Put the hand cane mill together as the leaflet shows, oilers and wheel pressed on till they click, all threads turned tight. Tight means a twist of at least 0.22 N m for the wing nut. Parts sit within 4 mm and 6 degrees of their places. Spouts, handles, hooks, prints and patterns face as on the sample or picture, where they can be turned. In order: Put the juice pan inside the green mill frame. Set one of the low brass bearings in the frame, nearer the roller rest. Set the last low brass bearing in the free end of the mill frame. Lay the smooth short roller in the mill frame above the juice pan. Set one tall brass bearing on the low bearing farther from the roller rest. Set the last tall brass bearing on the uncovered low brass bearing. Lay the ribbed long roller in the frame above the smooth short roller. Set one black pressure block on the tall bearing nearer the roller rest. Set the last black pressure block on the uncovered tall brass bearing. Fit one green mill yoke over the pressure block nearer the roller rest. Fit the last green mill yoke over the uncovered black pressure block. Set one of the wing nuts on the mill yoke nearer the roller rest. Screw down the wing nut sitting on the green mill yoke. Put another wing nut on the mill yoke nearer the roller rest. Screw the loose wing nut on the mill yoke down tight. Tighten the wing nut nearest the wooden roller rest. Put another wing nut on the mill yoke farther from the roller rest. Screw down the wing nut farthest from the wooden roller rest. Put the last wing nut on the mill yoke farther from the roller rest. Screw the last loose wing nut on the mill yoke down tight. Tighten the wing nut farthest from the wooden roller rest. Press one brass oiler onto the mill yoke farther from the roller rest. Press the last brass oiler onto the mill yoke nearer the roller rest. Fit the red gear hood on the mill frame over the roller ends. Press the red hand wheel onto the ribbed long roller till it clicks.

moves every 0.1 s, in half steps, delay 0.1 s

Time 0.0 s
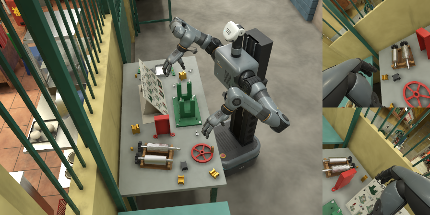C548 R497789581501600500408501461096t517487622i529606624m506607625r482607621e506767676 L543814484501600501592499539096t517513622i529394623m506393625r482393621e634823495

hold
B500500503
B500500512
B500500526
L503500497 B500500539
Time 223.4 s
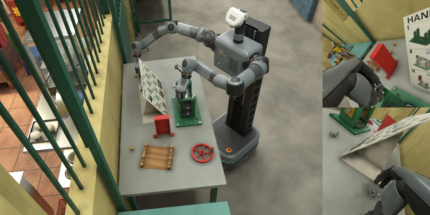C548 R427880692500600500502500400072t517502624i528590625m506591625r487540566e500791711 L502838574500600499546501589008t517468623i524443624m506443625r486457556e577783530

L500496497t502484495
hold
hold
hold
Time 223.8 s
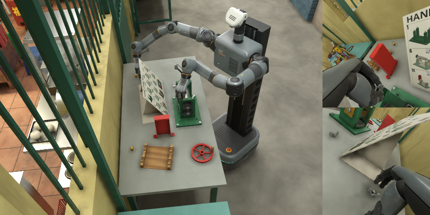C548 R427880692500600500502500400072t517502624i528590625m506591625r487540566e500791711 L502838575501600499546501589008t517468623i524443624m506444624r486457556e576783531

hold
hold
L500498497499500498500t502481494i499509497m500507497
hold
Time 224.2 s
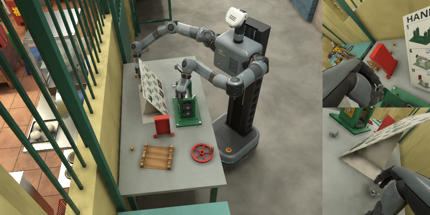C548 R427880692500600500502500400072t517502624i528590625m506591625r487540566e500791711 L502838575501600499546501589008t517468623i524443624m506444624r486457556e576783531

L500500497496500498500
L500500497495500497500m500507496e497486505
L502500499e496478508
Le499478506
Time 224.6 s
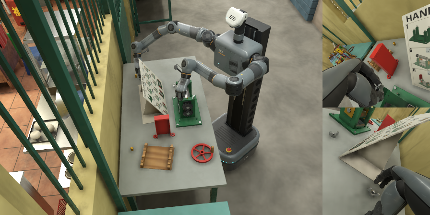C548 R427880692500600500502500400072t517502624i528590625m506591625r487540566e500791711 L502838575503600496546502589008t517468623i524443625m506444625r486457556e575780532

hold
L500500497
L499502496
hold
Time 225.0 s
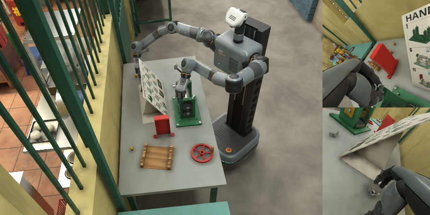C548 R427880692500600500502500400072t517502624i528590625m506591625r487540566e500791711 L502838575503600496546502589008t517468623i524443625m506444624r486457556e575779532

L500506497
L500510497
L500510497
L500508497
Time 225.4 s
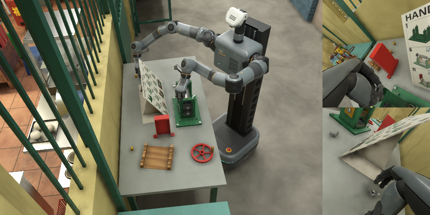C548 R427880692500600500502500400072t517502624i528590625m506591625r487540566e500791711 L502839575503600496546502589008t517468623i524443625m506444624r486457556e575779532

L502506496
hold
hold
L500500497500500500500
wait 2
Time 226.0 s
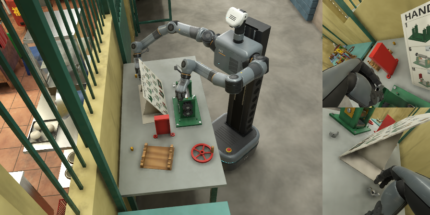C548 R427880692500600500502500400072t517502624i528590625m506591625r487540566e500791711 L502840575502600496546503589008t517468623i524443624m506444624r486457556e575780532

hold
L502500499
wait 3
Lt501486496i500507498m500504499
Lt500496499i500502499m500501499
Lt500501500i500499500m500499500
Lt500501500i500499500
Lt500502500i500498500m500498500
Lt500502500i500498500m500497500
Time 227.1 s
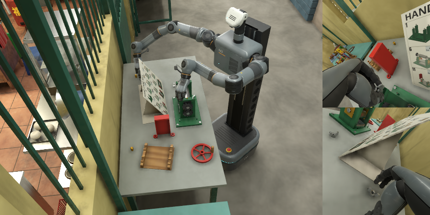C548 R427880692500600500502500400072t517502624i528590625m506591625r487540566e499791711 L502840575502600496546503589012t517471624i525441625m506443624r486457556e575779532

L500500500t500504500i501494500m500493500r500501502
Lr500501505
Lt500501500r500502506
Lt500498500r500502506
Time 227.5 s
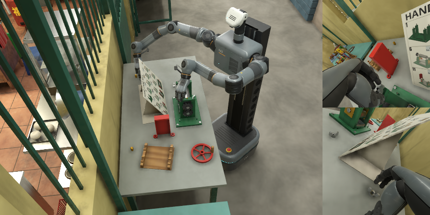C548 R427880692500600500502500400072t517502624i528590625m506591625r487540566e499791711 L502840575503600496546503589022t517474624i525435625m506436624r487459561e575780532

L502498499501500502500t500501500i500497500m500496500r500501505
L505496493505500503500t500507500i501491500m500491500
L510494487508500504500t500509500i501490500m500489500r500500502
L510494481
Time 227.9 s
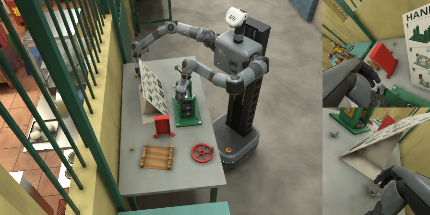C548 R427880692500600500502500400072t517502624i528590625m506591625r487540566e499791711 L503839574501600498546501589031t517477624i526429625m506430624r487460566e576780531

L509496477r500500501
L507496471
L501496463t500501500
L486498457
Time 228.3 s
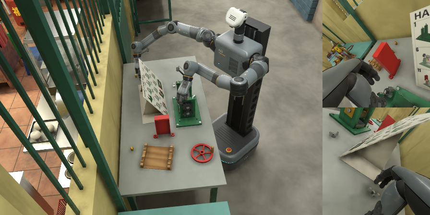C548 R427880692500600500502500400072t517502624i528590625m506591625r487540566e499791711 L504838567501600500546500589042t517483624i526425625m506424624r487460567e582780526

L471500459
L457500479
L451502504t501496500
L461502532e463496533
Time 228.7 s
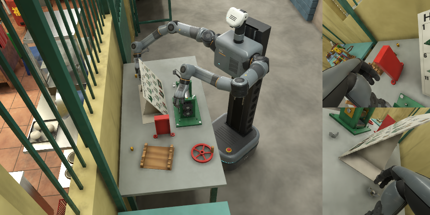C548 R428880692500600500502500400072t517502624i528590625m506591625r487540566e499791711 L497838563501600500546500589043t515484624i526424625m506424624r487460567e580781528

L480500548
L508500551t502498499
L531500542t502501500
L549500519
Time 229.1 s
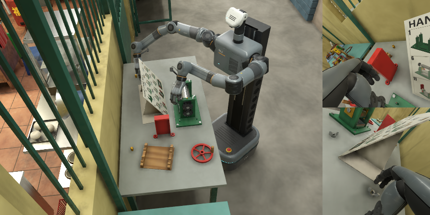C548 R427880692500600500502500400072t517502624i528590625m506591625r487540566e500791711 L497838572501600500546500589036t518477623i526424625m506424624r487460567e575780532

L552502494t500506500
L540502467t498506500
L522500451
L494500448t496501500
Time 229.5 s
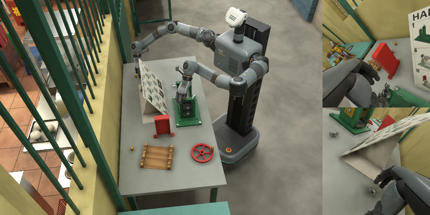C548 R427880692500600500502500400072t517502624i528590625m506591625r487540566e500791711 L504839569500600500546500589044t519485623i526424625m506424624r487460567e580780528

L469500456e505498496
L452500480t498497500e483496514
L449500508t500496500
L461500534t501495500
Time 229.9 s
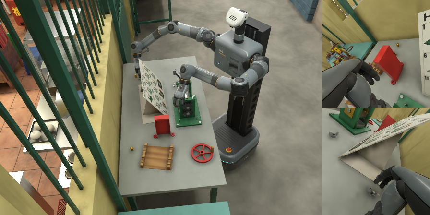C548 R428880692500600500502500400072t517502624i528590625m506591625r487540566e499791711 L498839562501600500546500589045t514486623i526424625m506424624r487460567e582780527

L480500548t503496500
L509500549t503498500
L533502540t503501501
L549502519t502503501
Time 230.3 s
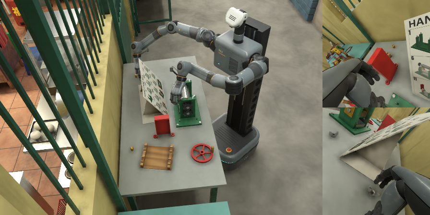C548 R427880692500600500502500400072t517502624i528590625m506591625r487540566e499791711 L497839572500600500546500589037t517478623i526424625m506424624r487460567e575781532

L553502495t501505501e530494473
L540500467t499505500e537492470
L521500449t497504500e536498471
L494500445e525502480
